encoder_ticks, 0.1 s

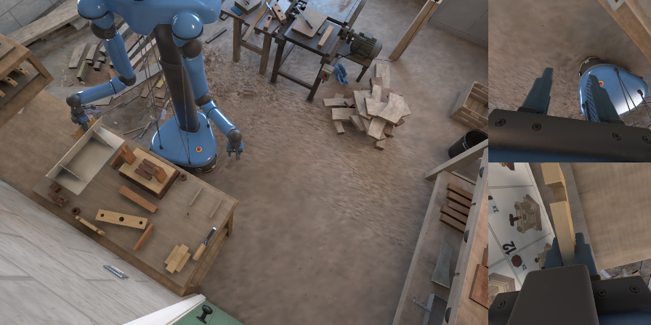R joints 37 -5 109 3 -89 -14, 386 -433 883, 23 -10 -97, -40 -92 0, 18. L joints 50 3 98 0 -101 144, 320 501 866, 1 0 -100, 24 -97 0, 45. Torso joints 762. Base. Camera 1036 647 2443, -39 -4 -92, -23 97 5
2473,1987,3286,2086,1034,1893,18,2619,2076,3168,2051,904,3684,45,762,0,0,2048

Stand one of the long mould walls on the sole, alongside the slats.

2468,1996,3292,2090,1029,1891,0,2619,2077,3168,2051,904,3684,45,763,0,0,2048
